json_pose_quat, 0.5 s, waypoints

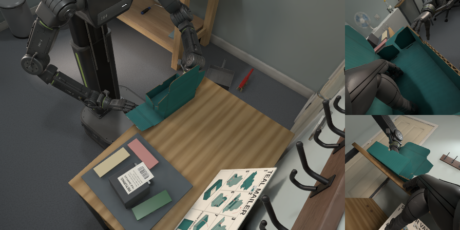R 350 -155 773, 65 35 -67, 59 31 74, 81, tips 12 -11 103, 17 89 104, 4 89 106, -10 90 102, -24 88 86. L 484 24 834, 0 0 -100, -4 100 0, 71, tips 13 1 105, 17 -82 105, 2 -84 104, -11 -84 102, -24 -84 88. Base. Camera 928 -659 1868, -31 47 -83, 77 64 7
{"right": {"position": [0.350, -0.155, 0.773], "rotation": [0.208, 0.472, 0.783, 0.348], "gripper": 0.081, "thumb": [0.012, -0.011, 0.103], "index": [0.017, 0.089, 0.104], "middle": [0.004, 0.089, 0.106], "ring": [-0.010, 0.090, 0.102], "little": [-0.024, 0.088, 0.086]}, "left": {"position": [0.484, 0.024, 0.834], "rotation": [0.000, -0.022, 1.000, -0.002], "gripper": 0.071, "thumb": [0.013, 0.001, 0.105], "index": [0.017, -0.082, 0.105], "middle": [0.002, -0.084, 0.104], "ring": [-0.011, -0.084, 0.102], "little": [-0.024, -0.084, 0.088]}, "base": [0.000, 0.000, 0.000]}

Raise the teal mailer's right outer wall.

{"right": {"position": [0.377, -0.181, 0.843], "rotation": [0.181, 0.401, 0.836, 0.328], "gripper": 0.068, "thumb": [0.012, 0.005, 0.106], "index": [0.017, 0.077, 0.106], "middle": [0.004, 0.085, 0.106], "ring": [-0.010, 0.084, 0.102], "little": [-0.024, 0.084, 0.088]}, "left": {"position": [0.483, 0.027, 0.824], "rotation": [-0.003, -0.021, 1.000, 0.001], "gripper": 0.072, "thumb": [0.012, 0.003, 0.104], "index": [0.017, -0.082, 0.106], "middle": [0.003, -0.083, 0.106], "little": [-0.024, -0.083, 0.088]}}
